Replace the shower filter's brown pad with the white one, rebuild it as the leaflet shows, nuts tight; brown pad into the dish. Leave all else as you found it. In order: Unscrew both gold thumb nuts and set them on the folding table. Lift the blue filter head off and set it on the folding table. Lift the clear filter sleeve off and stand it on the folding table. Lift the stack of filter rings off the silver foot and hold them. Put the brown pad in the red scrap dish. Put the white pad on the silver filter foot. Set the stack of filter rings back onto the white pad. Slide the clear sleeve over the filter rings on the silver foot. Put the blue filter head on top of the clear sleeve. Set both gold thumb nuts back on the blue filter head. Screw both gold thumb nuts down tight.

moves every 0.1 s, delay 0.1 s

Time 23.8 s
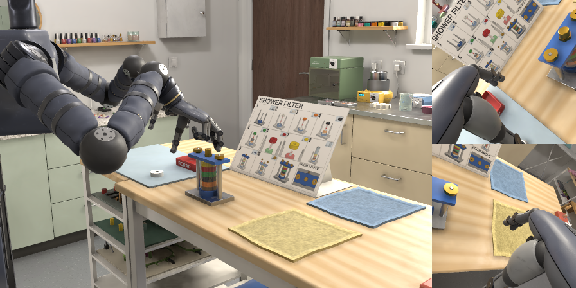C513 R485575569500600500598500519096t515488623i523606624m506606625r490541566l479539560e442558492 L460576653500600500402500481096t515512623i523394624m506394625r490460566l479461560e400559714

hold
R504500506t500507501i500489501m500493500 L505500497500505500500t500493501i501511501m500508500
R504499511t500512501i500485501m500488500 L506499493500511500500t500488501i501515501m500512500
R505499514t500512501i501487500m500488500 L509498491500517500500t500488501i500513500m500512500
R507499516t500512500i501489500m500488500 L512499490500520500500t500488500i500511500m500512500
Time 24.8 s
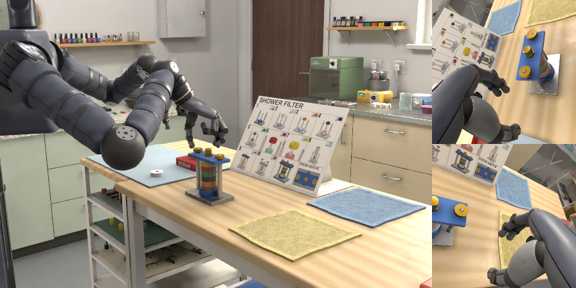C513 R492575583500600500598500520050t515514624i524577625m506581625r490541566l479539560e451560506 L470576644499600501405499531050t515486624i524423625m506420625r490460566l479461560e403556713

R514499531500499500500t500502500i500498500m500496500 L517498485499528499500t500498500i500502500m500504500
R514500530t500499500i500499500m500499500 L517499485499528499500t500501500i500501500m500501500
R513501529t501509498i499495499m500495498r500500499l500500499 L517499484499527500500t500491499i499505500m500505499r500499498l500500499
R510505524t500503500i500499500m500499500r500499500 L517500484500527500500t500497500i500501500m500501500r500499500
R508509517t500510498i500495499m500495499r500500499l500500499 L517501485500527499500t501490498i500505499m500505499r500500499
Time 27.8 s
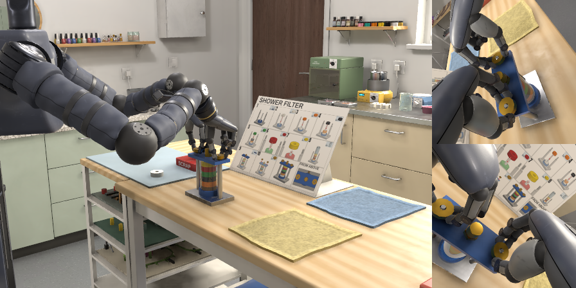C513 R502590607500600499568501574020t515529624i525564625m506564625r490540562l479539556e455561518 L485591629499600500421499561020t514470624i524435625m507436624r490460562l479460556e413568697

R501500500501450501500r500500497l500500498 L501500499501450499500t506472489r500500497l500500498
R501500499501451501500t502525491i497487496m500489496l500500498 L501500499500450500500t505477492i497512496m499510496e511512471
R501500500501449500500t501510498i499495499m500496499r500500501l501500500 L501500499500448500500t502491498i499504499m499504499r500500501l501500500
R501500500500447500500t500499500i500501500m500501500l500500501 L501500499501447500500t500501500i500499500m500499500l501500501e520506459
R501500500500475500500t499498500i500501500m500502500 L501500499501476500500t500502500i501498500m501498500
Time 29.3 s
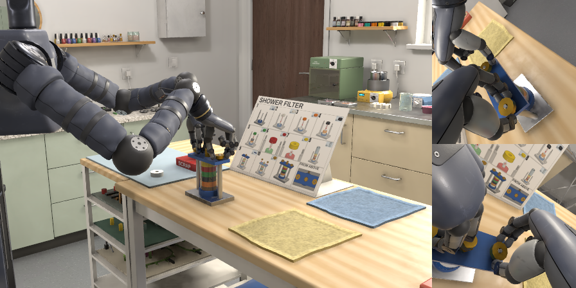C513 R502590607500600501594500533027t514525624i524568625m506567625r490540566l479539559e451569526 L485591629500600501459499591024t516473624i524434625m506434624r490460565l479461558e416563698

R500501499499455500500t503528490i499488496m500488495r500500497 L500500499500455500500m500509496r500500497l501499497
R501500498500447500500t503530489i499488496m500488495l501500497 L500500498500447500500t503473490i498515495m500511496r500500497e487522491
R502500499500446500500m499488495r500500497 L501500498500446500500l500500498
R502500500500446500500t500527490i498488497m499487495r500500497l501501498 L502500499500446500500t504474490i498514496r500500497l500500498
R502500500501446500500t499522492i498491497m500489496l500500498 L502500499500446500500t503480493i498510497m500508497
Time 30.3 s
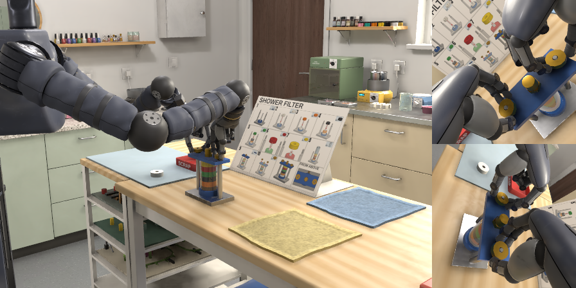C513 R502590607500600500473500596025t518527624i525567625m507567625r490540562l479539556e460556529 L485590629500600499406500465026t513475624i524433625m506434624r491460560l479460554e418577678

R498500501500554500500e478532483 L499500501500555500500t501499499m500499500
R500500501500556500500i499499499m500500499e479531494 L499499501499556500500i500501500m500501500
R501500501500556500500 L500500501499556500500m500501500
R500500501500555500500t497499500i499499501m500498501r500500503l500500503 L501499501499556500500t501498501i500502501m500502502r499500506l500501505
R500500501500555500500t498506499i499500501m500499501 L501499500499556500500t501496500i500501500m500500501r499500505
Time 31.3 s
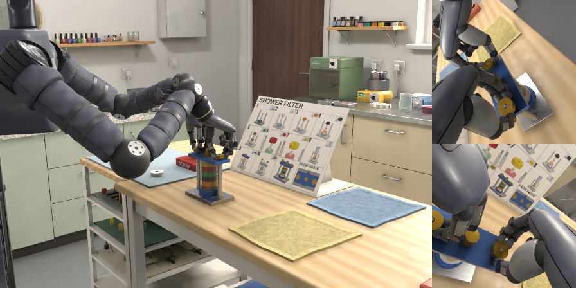C513 R502590607500600500582501557020t513530623i523566624m506564623r490540562l479539556e449571526 L485591629500600500436499577020t516470623i523435625m506434624r490460562l479460556e414567696

R500499502501444501500t505527490l500501498e510484493 L502499500500444499500t502474490m500513495l500500498
R500500502501444501500t504523492i498488497m500491497r500501497l500500498 L502499500500443499500t501478492i499510497m500510496r500499497l500500498
R499500502501443500500t502514496i499494498m500495498r500500499l500500499 L502499501500442500500t500487496i500506498m500506498r500500499
R499500501500442500500t500503499i500499500m500499500r500500501l501499501 L502499501500442500500t500497500i500501500m500501500r500500501l500500501e519510458
R499500501500456501500t500499500i500501500m500501500 L501499501501455499500t500501500i499499500m500499500
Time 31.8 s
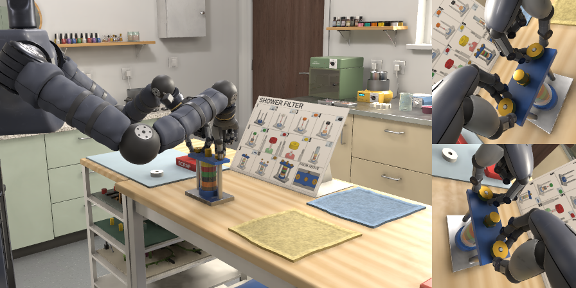C513 R502590607500600500493500600020t514530624i524566625m506564624r490540559l479540553e456562525 L485591629499600499401499485021t516472624i524436624m506435625r490460559l479460553e414576685

R499500501500498500500t500498500i500502500m500502500 L500499501501497499500t501501500i499497500m500497500
R499500500500538500500t500498500i500503500m500503500 L500499501501537500500t501501499i500496500m500497500
R498499499500554500500m500502500e478529477 L499499501500554500500i500498500
R498498500500556499500i500501500 L499499501500556500500
R500500501500557499500i500498500e482523497 L500500502499556500500
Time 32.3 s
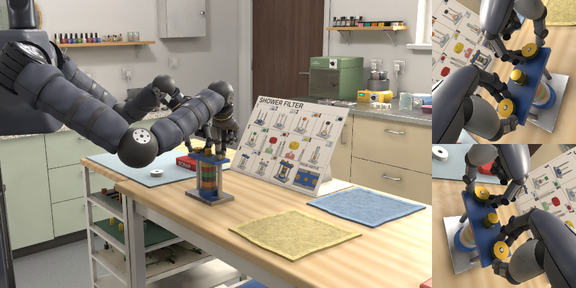C513 R502590607499600500523501597027t514526624i524570625m506568624r490540560l479539555e454564524 L485590628499600501401499515028t516475624i523433625m506432625r490460560l478460555e414575687

R502500500500557499500t501500501i500500501m500500501r500500505l500500504 L501500501499556500500t499500501i501499501m500501501r500500506l501501505
R501500500500556499500t501499500i500497500m500498501r500500506l500500505 L501499500499555500500i501498501m501500500
R500499501500556499500t501502500i499500500m500501501 L500499500499555500500t500490498i500503499m500505498r500500503l500501502
R500499501500544499500t502515496i499493498m500494498r499501500l500501500 L500499500498544500500t502476493i499511497m500511496r500500498l500500498e516484498
R501499500500523499500t503526492i498488497m500489496r500500497l500500497 L500499500498523500500t503470489i498515496m499514495
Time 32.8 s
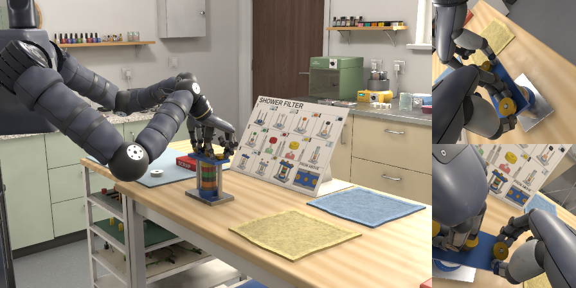C513 R502590607499600501595500533026t514526624i523568625m506567625r490540566l479539559e448574530 L485591629500600501459499591023t516472624i523433625m506434624r490460565l479461559e416564697

Rt504531489i499486496m499487495r500500497 Lt501473490r500500497l501499497
Ri499489497r500500497l501500497 Lt500476492i498512497r500500497
Ri499488496r500500497 Lt499483495i499508498m500509497l501499498
R502499500499488500500t504524491i498490497m500491496r500500497l501501498 L501499499500488500500t499486496i500506499m501507498r500500497l500500498
R502499500499466500500t503519494i498493498m501494498r500500497l500500498 L500500499500466500500t498489497i500504499m501505499l500500498e486512504
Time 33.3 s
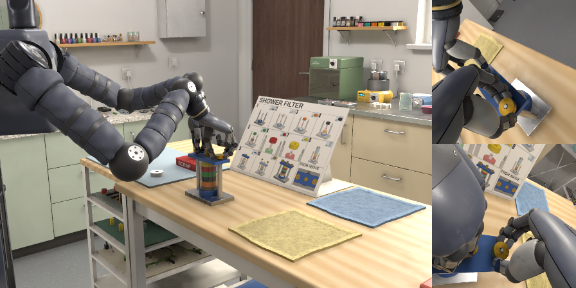C513 R502590607500600500597500523020t514529624i524565625m505564624r490540561l479539555e447575534 L485590629500600500468500595021t517471624i523435625m505435625r491460561l479460555e418562696

R501499500500450500500t502512497i499496499m501497499l500500498 L500500500500450500500t498494498i500501499m501503499r500499497l500500498
R501499500501445500500t501509498i500498500m500499500r500501497l500500498 L500500500500445500500t500496499i499500500m500502499l500499498
R501500500501444500500t500507499i500498500l500501498 L501500500500444500500r499499499
R501500500501444500500t500506499m500499500l500501499 L501500500500444500500t502493499i499502500m500504499r499498500l500499500
R501500500501444500500t500505499r499501500 L501500500501444500500t502492498m500504498r500499500
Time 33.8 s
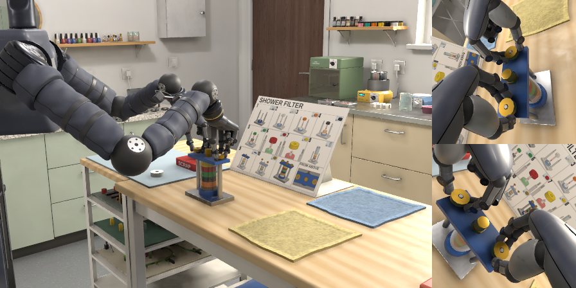C513 R502590607500600499541501591022t515528624i524566625m506565625r491541557l479540552e451568523 L485590629499600499406500533023t513473624i524434625m506434625r490459557l479459552e412569696

R501500500501442501500t500502500i500499500m500499500r500500501 L500500499501442500500t501497500i500501500m500501500
R501500500501445501500t500500499i500501500m500501500l500499501 L501500499501445500500t501501500i500499500m500497501r501501500
R501500500501483500500t500498500i500502500m500502500 L501500499501483500500t501502500i500497500m500496501r500501500
R500500500500528499500t500497500i500503500m500504500 L500500499501528500500t502502500m500495500
R498499500500552499500t500498500m500503500e479528475 L498500501501552500500m500497500
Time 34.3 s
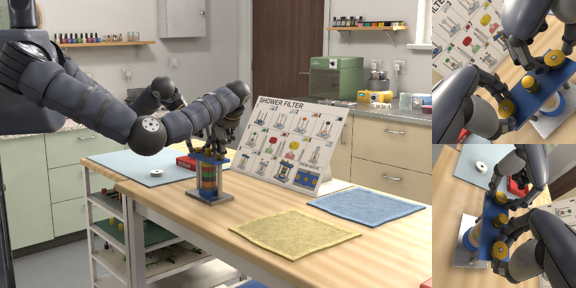C513 R503591607499600499478500598026t515527624i524568625m506567625r491541558l478540553e459559531 L486590629500600499405500469028t513476624i523432625m507433625r491459558l479459552e418576679

R498498501500558499500e476532487 L498500501501558500500
R500499501500558500500t500498500i500499500r500500502l500500503 L499500501500559500500i500499500r500500502l500501501
R501500501500557500500t500499500i500499500r500499504 L501500501499558500500t501500500r500501504l500500503
R501500500500556499500t500502500i500499500r499499507l501500506 L501500501499556500500t501497500i500501500m500501500r500501508l500502507
R501499500500556499500t501510498i500496499m500496499r499500504l501500503 L501500501499556500500t502490498i500505499m500504499r500500505l501501505
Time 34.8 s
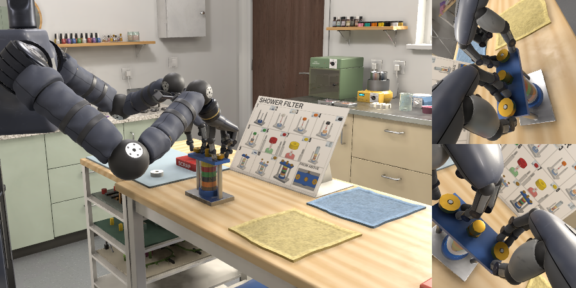C513 R502590607499600500572501569030t515524624i524569626m506569625r491540561l478539555e449572525 L485591629499600501425499566030t514476624i523431625m507430625r491460561l478459554e413567697

R500499501500539499500t500502500i500498500m500499500r500500504l500500503 L500499500499540500500t501497500i500501500m500501500r500500504l500501504
R500499501499497499500t501509498i499495499m500496499r500501500l500501500 L500499499499498500500t500490498i500504499m500504499r499500500l501500500e497511493
R501500500499461499500t502517495i499492498m500493498r500500497l500500498 L501500499500462500500t500483495i499507498m499507498r500500497l500500497e485524493
R501500498500446500500t502521493i499491497m500491496r500500497e508487476 L500500499500446500500t501479493i499509498m499509497r500500497l501500497
R502499498501442500500m500492497r500500497l501500498 L501499499500442499500i499508498r500500497
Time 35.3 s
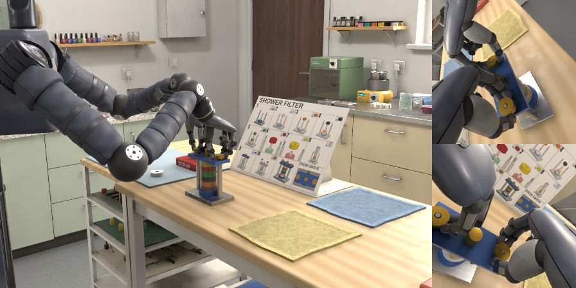C513 R501590607499600499577501564021t517529624i523564625m506566624r490540563l479540557e448574528 L485591629499600500429499571022t515471624i524434625m506434625r490460563l479460557e414567696

R503499499501441500500t499519494i499491498m500490497r500500497l501501498 L502500499500442499500t503479493i499510497m500510496r500500497l501499498
R503499499501441500500t499515496i499493499m500492498r500500498l501500498 L502499500500441500500t503483495i499508498m500509497r500500498l500500498
R503499500501440500500t499506498i500497499m500497499r500500501l500499500 L502499500501440500500t501493498i499503499m500503499r500500501l500500499e518510459
R503499500501444500500t499500500i500501500m500501500l500499502 L502499500501444500500t500501500i500499500m500499500l500501501
R502499500501483500500t499499500i500502500m500502500 L502499500501483500500t500501500i500497500m500497500
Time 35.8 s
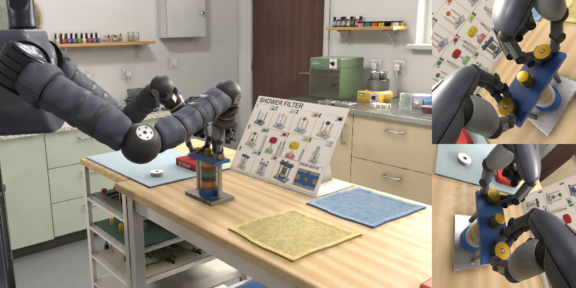C513 R502590607500600499481501598021t518529624i524565625m506566625r490540561l479539555e456563528 L485590629500600499404500472022t515472624i524435625m506434625r490460561l479460555e415576683

R501499500500529500500l500500501 L501500501501530500500t500501500l500500501
R500500500500554499500e480525473 L499500502501555500500e486486545
R499499501500558499500m500500499 L498500502501559500500
R500499501500557500500i499498499 L500500502500558500500t499498499
R501500501500556500500t499499500i499499500m500501501r500500502l500500502 L501501501499557500500t500499500i500499501m500500501r500500503l500500504
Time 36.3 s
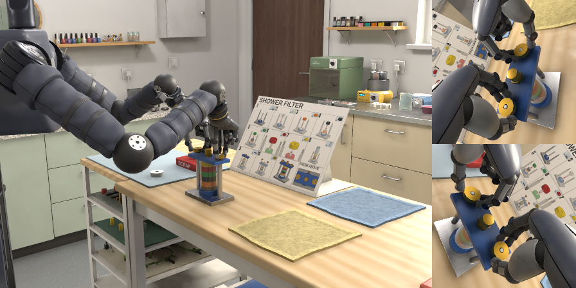C513 R502590607500600499541501591026t517527624i524567625m506568624r490540562l479539557e452567524 L485590629500600501405499532027t514474624i524432625m506431625r490460563l479460556e413572691

R500501501500556500500t499503500i500499500m500500501r500500503l500500503e489518519 L501500500499557500500t501499500
R500500501500556500500t500512497i500495499m500496499r500500501l501500500 L501499501499556500500t501492499i499502500m500503500r500499502l500500502
R500500501500535500500t501521494i499490498m500491497r500500497l501501497 L501499501499535500500t501484496i499507498m500506497r500499498l500500498
R500500501499491500500t503522493i499490497m500492497r500500497l501501497 L501500500499492500500t502478493i499510497m500509496r500500497l501500497e495513494
R500500501499457500500t505522493i499490497m500493498r500500497l501500498 L501500499500458500500r500500497e484525493
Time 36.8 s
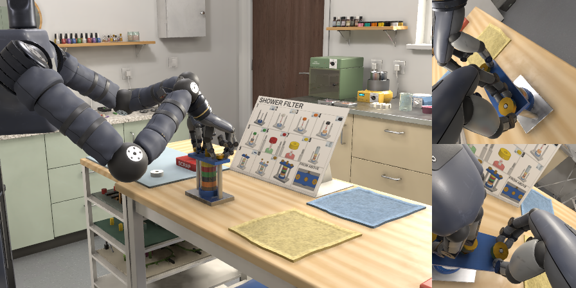C513 R502590607500600500593500535021t513529624i524565625m506564624r490540563l479540556e447575532 L485590629500600501456499590022t516471624i523433625m506433625r490459564l478461558e417563697

R500500500500443500500r500500497l500500498 L500499498500444500500t501479493i499509498m500509497r500500497l501499498
R501500501501441501500l500500498 L501499499500441499500l500500498
R501500501501442501500t505519494m500494498r500500497l500500498 L502500499500441499500r500500497l500500498
R500500501501442500500t503514496i499493498m500496498 L502499500500441500500t502485496i499505499m499506498r500500498l500500499e512514466
R500500500500440500500t500504499i500498500m500499500r500500501l500500501 L502499500500440500500t501495499i500501500m500502500r500500501l500500501
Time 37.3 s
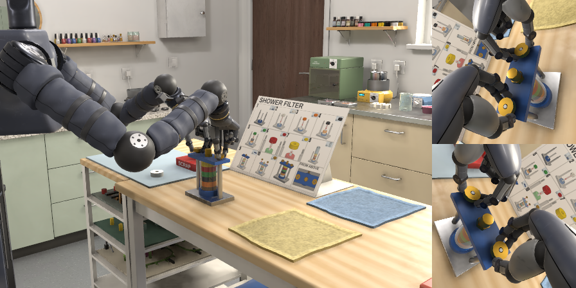C513 R502590607500600499519501598020t515529624i524565625m506564624r490540559l479540553e453566524 L485590629499600500401499511021t514471624i524435625m507434624r491460560l479460555e412574690

R499500500501450500500t499499500i500501500m500501500 L501499500501450499500t500501500i500499500m500499500
R499500500501493500500t499498500i500502500m500502500 L501500501501492500500t500501500i500497500m500497500e505498496
R499500500500536500500t499498500i500502500m500503500 L500500501501535500500t501501500
R499500500499555500500i500502500e481523473 L499499501501555500500m500499500
R499499501500557500500t500499500 L499499501500557500500t500498499m500501500
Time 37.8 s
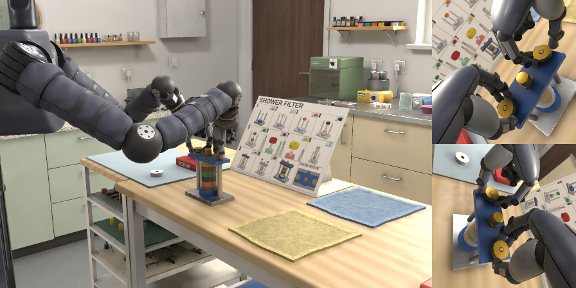C513 R502590607500600499503501600026t514526624i524568625m506567624r490540560l479540555e456562527 L485590628500600500400499494028t515475624i524432625m506431625r491460561l479460556e416576683

R500499501500556499500i500500499 L500500502500556500500
R501500500500555499500t501501500i499499500m500500501r500500505l500499504 L501501501499556500500t500498500m500500501r499500505l500501504
R501500500500556499500t502502500i499500500m500501501r500500506l500499505 L501500501499556500500
R500500501500556499500t502511498i499496500m500497499r500501503l500500503 L501499501499556500500t500490498i499504499m500504499r500500502l500500501
R500499502500531499500t503519495i499492498m500493497r500501498l501501498 L501499501498532499500t501481495i498508498m500508497r500500497l501500497
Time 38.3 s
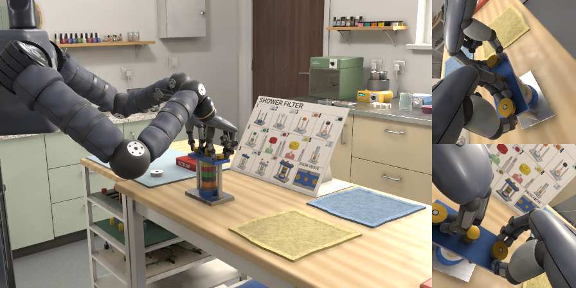C513 R502590607499600500587501549027t514526624i524568625m506568625r490540565l478539559e449571525 L485590629499600501442499582027t516474624i524432625m506431625r490460566l478461559e414566697

R500499501500488500500t503522494i499490498m500491497r500500497 L501500500498489500500t502479493i498510498m500509496r500500497l501499497e494509498
R501499500499457500500t504521493i499493498m500494498r500500497 L501500499500457500500t501480493r500500497l501499497
R501499500500445500500t504522493i499491498m500493498r499500497l500500498 L501500498501446500500t501480493i499511497m499508497r500500497l501499498e488519493
R501499500501443500500t503521493l500500498e509484488 L501500499500445500500l500500498
R501499501501444500500r500500497l500501498 L501499500500444500500t503479493r500500497l500500498
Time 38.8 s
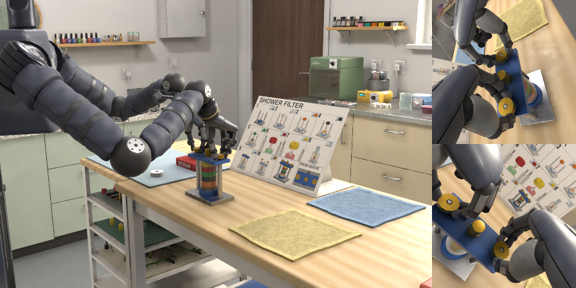C513 R502590607499600499559501581021t514530624i523567625m506565624r490541561l479540555e451569523 L485590629499600500414499552021t514471624i524435625m506435624r490460561l479460555e412569696

R501500501501445500500t502516495i499492498m499494498 L502499500500443499500t503483495i499507498m500506498
R501500501501443500500t501506498i500497499m500498499r500501500l501500500 L502500500501443499500t501494498i499503499m500502499r500499500l501500500
R500499500501443500500t500499500i500501500m500501500r500500502l500499501 L501499500501443500500t500501500i500499500m500499500r500500502l500500501e520507455
R500499501501461500500t500498500i500502500m501502500 L501499500501460500500t500502500i500498500m500497500
R500499501500484500500t500498500i500503500m500503500 L501499500501483500500i500497500l500500501
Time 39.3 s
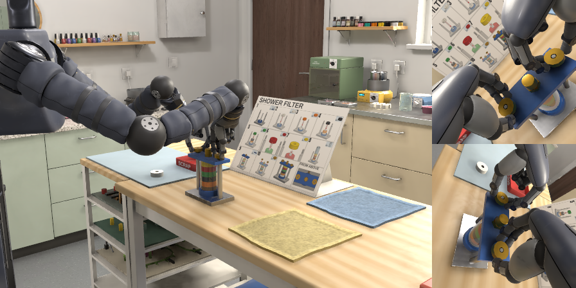C513 R502590607500600500463500593024t514528624i524568625m506566624r490541560l479540554e459559531 L485590629500600499410499456024t513473624i524434625m506434624r490460560l479460554e417577678

Ri500502500 Li500499500
Rm500501500 L499500500m500501500
R500500499500501500500i500499500m500499500 L500500500501501500500t502499500m500501500
R501501500500519500500 L501501500501519501500t502499500e496495520
R500501500499542500500 L500501501500542501500
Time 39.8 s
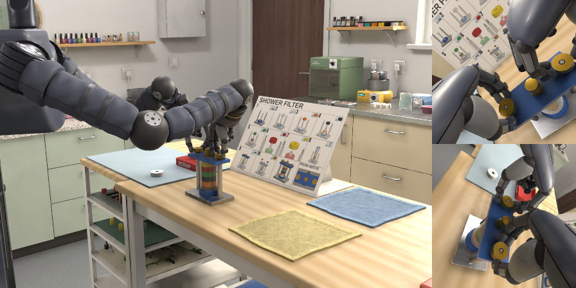C513 R502590607500600500460500592027t514526624i524569625m506568624r490540561l478540555e460556534 L485590629500600500412500452027t513475624i524433625m506433624r490460561l479460555e419577674

R498500500500555500500t500499500r500500501l500500501e479530473 L499500502500555500500t501498499
R498499501500558500500t500498500m500501500r500500502l500500502e477532485 L498499501499558500500
R499500501500558500500m500502501 L499499501499558500500t500498499
R501500501500556499500r500500502l501500502 L501499502499557500500t499498500
R501501501500556499500t501499500r500500504l501500503 L501500501498556500500t500500501i500499501m501498501r500500505l500501505
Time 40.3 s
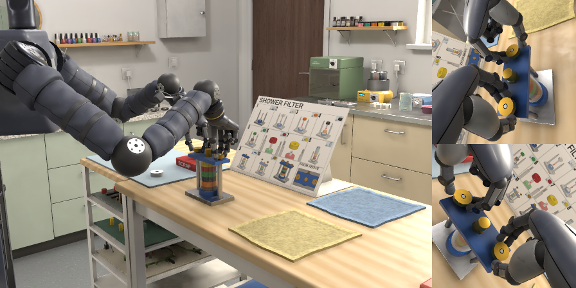C513 R502590607499600499555501583029t514525624i524569625m506569625r490540563l478539557e451569524 L485590629499600501412499547026t515473623i524432625m506433624r490460561l479460555e413570694

R500500501500556500500t501505500i500498500m500498500r500500502 L500500501498556500500t501492499i499504500m500502500r500500503l500501503
R499499501500542499500t502514497i499494499m500494498r500500499l500500499 L500499501498542499500t502484496i499508498m500507498r500499500l501500500
R499500501499500499500t502521494i499490497m499491496r500500497 L500498500499501499500t502480494i499509497m500509497r500500497e497508495
R500501500499462500500t502520494m499492497r500500497l501500497 L500499499500463500500t501482494i499509497r500500497l501499497e485521494
R501500499499445500500t503521494i499493498m500491497r500500497l501501498e507486477 L500499499500445500500t500488497i499508498m500507498r500500497
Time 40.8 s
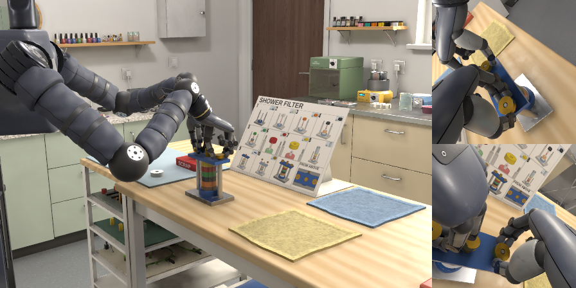C513 R502590608500600500588500547021t515528623i523564624m506566624r490540563l479539557e448575531 L485591629500600501445499584022t515470623i524433625m506434624r490460562l479460556e415565697

R501500499500441500500r500500497l501501498 L500499499500442500500t501484496i499510498m500508498r500500497l500500498
R502500500500441501500t499519494r500500497l500500498 L501499500500441499500t502482494m499509497l500500498
R502500501501441501500t499515496i499494499m500493498l500500498 L501499500500441499500t502484495i498509498m499508497r500500498
R502500501501440500500t499506498i500498499m500497499r500500501l500500501 L501499500500440500500t501494498i499503499m500503499r500499500l500499500e518511460
R502500501501444500500t499500500i500501500m500501500 L502499501501445500500t500501500i500499500m501499500r500500501l500500501
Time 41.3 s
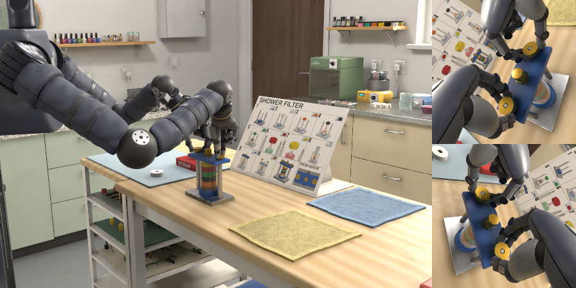C513 R501590607500600499503501600021t518529624i523564624m506566624r491540559l479540554e454565525 L485590629500600499400500493021t514471624i524434625m506434625r491460558l479460553e413575687

R501500501501482500500t499498500i500502500m500502500 L502499501501484500500t500502500i500497500m501497500
R501500501501528500500m500502500 L501499501501529500500m500497500
R499500501500553500500m500501500 L499500502501553500500i500499500
R499499501500557500500e482521481 L499499501500557500500
R499500501500556500500 L500500501500557500500
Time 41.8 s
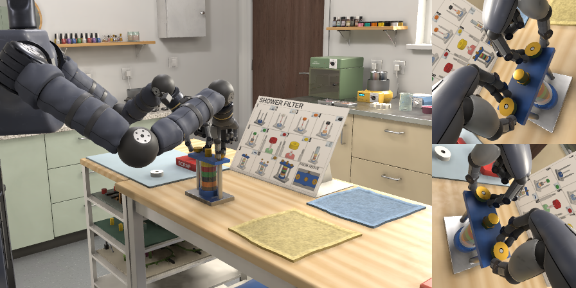C513 R502590607500600499520501598026t516526624i524567624m506568624r491540561l479540555e455564525 L485590629500600500401499511027t514474624i524431625m506431625r491460560l479460554e414575687

R500501501500555500500t501503499i500499500 L501500501499556500500t500501500r500500502l500500502
R500501501500555500500t499501500i500502501m500502501r499500505l500499504 L501500501499556500500t501500500r499500506l500501506
R500500501500556500500t499507499i500499500m500499500r499500504l500499503 L500500501499556500500t501494499i499503499m500502500r499500505l500501504e515477507
R500499501500539500500t500515497i499495499m500495499r500501500l500500501 L500499501498539500500t502486497i499507499m500506499r500499500l501500500
R500500501499496500500t502523493i499491497m500491497r500500497l501500497 L501499501498497500500t502479494i499510497m500509497r500500497e496511494
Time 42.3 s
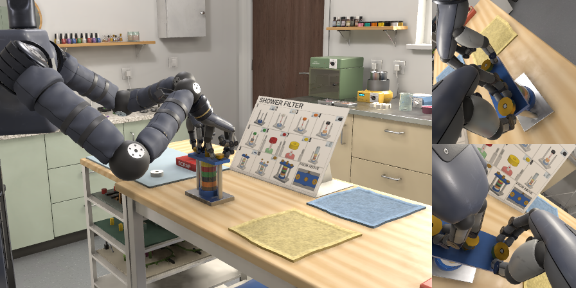C513 R502590607500600501593500537025t515527624i524567625m506568624r490540565l479539558e449573529 L485590629500600501455499589024t515472624i524433625m506432625r490460565l478461559e415564697

R501501500499459500500r500500497 L501499500500460500500i499510497r500500497l501499497e484526492
R501501499499444500500t503521493i499492498m500491497r500500497l501501498 L500500499500444500500t501481494i498511497m499510496r500500497
R502500500500441500500r500500497l500500498 L501500500500442500500l500500498
R502500501500442501500t501520493l500500498e513482499 L502499501500443500500t502480493r500500497l500500498
R502500501501443501500t500517495i499493498m500493498r500500498l500500498 L502499501501443500500t502484495i499508498m500508497
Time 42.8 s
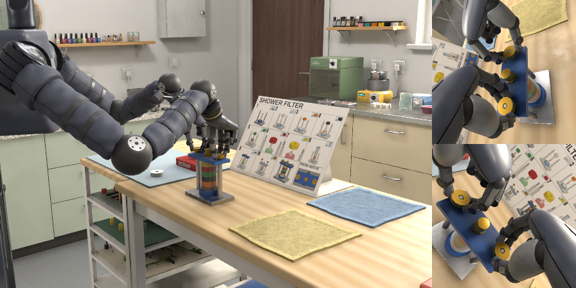C513 R501590607500600499542501591021t517529624i523565624m506565624r490540560l479540555e451568523 L485590629499600499406499534021t515470624i524435625m506433624r490460560l479460555e411572693

R502500501501442501500t499507498i500498499m500498499r500501500l500501500 L502499501501443500500t500494498i500503499m500503499r500499500l501500500e517509462
R501500501501444501500t499500500i500501500m500501500r500500501l500500501 L501500502501445499500t500501500i500499500m500499500r500500502l500500501
R501500502501479500500t499498500i500502500m500502500 L501499502501480499500t500502500i500498500m500498500
R501500502500524500500m500502500r500500501l501500501 L501500502501525500500t500501500i500497500m500497500l500500501
R499500501500550500500i500501500m500501500e482525476 L500500502501552500500i500498500
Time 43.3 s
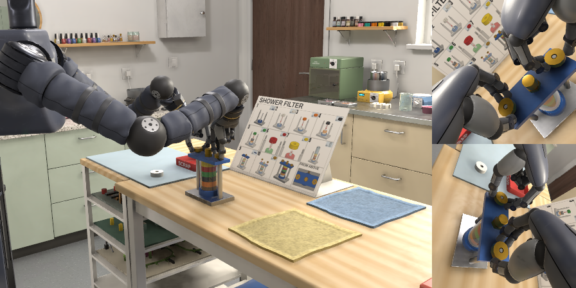C513 R502590607500600500477500597025t517526624i524567625m506567624r490540560l478540554e459559531 L485590629500600499405500468026t516474624i524433625m506432624r490460561l478460555e417577677

R498499501500557500500e477531486 L499500501500559500500i500499500m500501500
R499500501500557500500 L500499501499559500500t499498499m500501500
R500500502500556500500i500499500 L501499501499557500500t499501500r500500501l500500501
R500500502500556500500t500501500i500502501m500502501r500500506l500499505 L500500500499556500500t500501501i500499501m500500501r500500505l500501505
R500500501500556500500t500506499i499500500m500499500r500500505l500499504 L500500500498557500500t501493499i499503500m500502500r500500504l500501503e514477508
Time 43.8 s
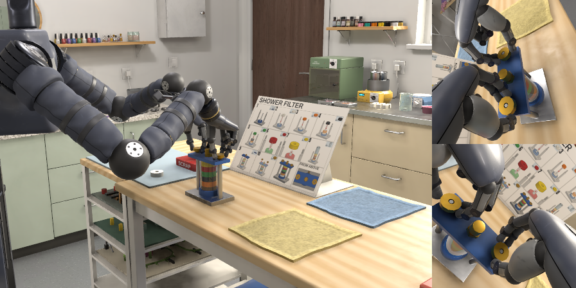C513 R502590607500600500571500570027t515526624i524567625m506568624r490541561l479540555e449571525 L485590629499600502423498564027t515474624i524431625m506431625r490460562l478460556e412569695

R500500501500543500500t501514497i499496499m500496499r500500501l500500501 L501498500498544500500t502484496i499507498m500506498r500499500l501500500e515478505
R500500501499503500500t502522493i499491497m500491497r500500497l500500497 L501498501498503499500t502478493i499511497m500510496r500500497l501499497
R500500501499466500500t503522493 L500499500499466499500i499510497
R500500500499449500500t503521493i499492498m500493498r500500497l501500498 L500499499499450500500i499510498m500510497r500500497l500500498
R500500501500446500500r499500497l501501498 L501499499500447500500l500500498
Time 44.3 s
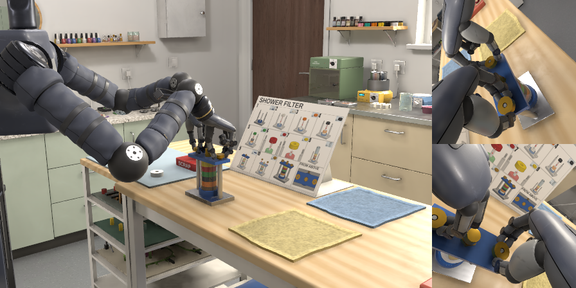C513 R502590607500600500580500560021t514529624i523566624m506565624r491540562l479539556e448574528 L485590629500600501432499574021t515469623i524433625m506432625r491460562l479460556e414563699

R501500502500445501500t502520494l501501498 L501499500500445500500r499500497l500500498
R501500501500443501500r500500497l500500498e515481507 L501499500500443499500r499500497l500499498
R501500501501440501500t501511497i500496499m500497499r500500499l500500499 L502499501500441499500t501490497i499504498m500505498r500500499l500500499
R500500502501439501500t499500500i500500499m500501500r500500501l500500501 L502499501500440500500t500499500i499500500m500499500r501500502l500500501
R500499502501465501500t499499500i500502500m500502500 L501499501501466500500t500501500i500498500m500498500r501500502
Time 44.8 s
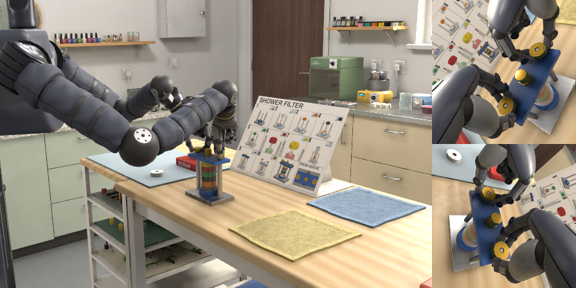C513 R502590607500600499489501599022t515529624i523566624m506565624r490540559l479540553e455564527 L485590629500600499402500480022t515471624i525434625m507433625r490460559l478460553e416571689

R500500502500512501500t499499500m500502500 L501499501501513500500t500502500i500497500m500497500
R499500501499545500500 L500500502501546501500
R497499501500556500500 L498500502501557500500m499500500
R498499501501556500500i500498500 L499500501500557500500t499498499m500501500
R500500501501554500500e486519499 L501500501499555500500t499499499
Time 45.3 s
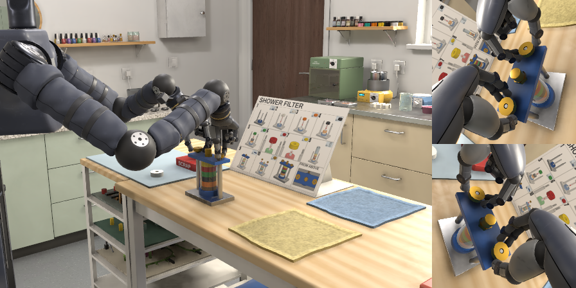C513 R502590607500600499532501595027t514526624i523568624m506567624r490540560l479540555e453566525 L485590629500600501403500523028t516474624i525431625m506431625r491460560l478460555e415570692

R501500501500553500500t501500500i500499501m500498501r500500506l500499505 L501500501499554500500t500498500i499503500m500503500r499500506l501501505e502477519
R500500501499553500500t502505500i500502501m500500501 L501499501499554500500i499501500m500501500r499500505
R499500501499553500500t503514497i500498499m500497499r500501502l500500502 L501499501499553500500t501491499i499503500m500503499r499500502l500500502
R500500501499539499500t503522494i499493498m499493497r500500497l501500497 L501499500498539500500t501483495i499507498m500506497r500500497l500500498
Rt503521493i499492498m499492497r500500497l501501497 L500499500498518500500t501481494i499510497m500509497
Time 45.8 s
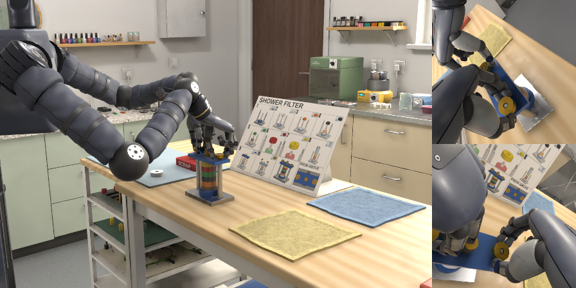C513 R502590607499600501596500529023t514528624i523567625m506567624r490541565l478539558e448574531 L485590629500600501462499593023t516471624i524432625m506433625r490460564l479461558e417560700

R501499501499504500500t504522493i499491498m500491497r500500497l501501498 Li499510497r500500497l501499498
Rr500500497l501501498 Lt501481494i499512497m500509497r500500497l501499498
Rl500500498 Ll501499498
R501500501499483500500t505521493m500493498r500500497l500500498 L500499499500484501500i498511497r500500497l500500498e493508501
R500500501499461500500t505520494i499493498m499494498l500500498 L500500499500462501500l500500498e484521499
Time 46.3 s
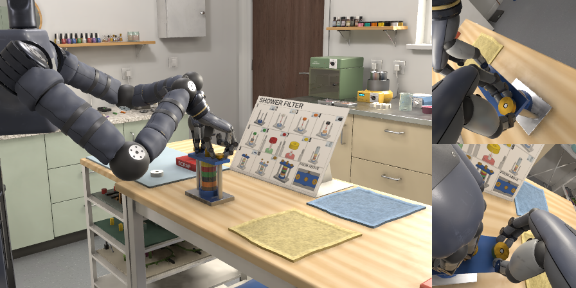C513 R502590607500600500597500523021t513529624i523565625m506565624r490540560l479540554e448575534 L485590629500600500468500595021t515470624i524434625m507434624r490460560l479460555e418559699

R500500501500448501500t504519495i499494499m500495499r500501497l500501498 L500499499500448500500
R500500501500444501500t503517495i499494498m500496498l500501498 L500499499500444500500t504482495i499509498m499508498r500499498l500499498e489520493
R500500501501444501500t502515496i499495499m500496499 L501500500500444499500t505483495i499508498m499507498
R500500501501444501500t502512497i499496499m500497499r499501499l500501499 L501499500500444499500t505484495i499507498
R500500501501444500500t501508498i500497499m500498499 L501499500501443500500t503489497i499505499m500504499
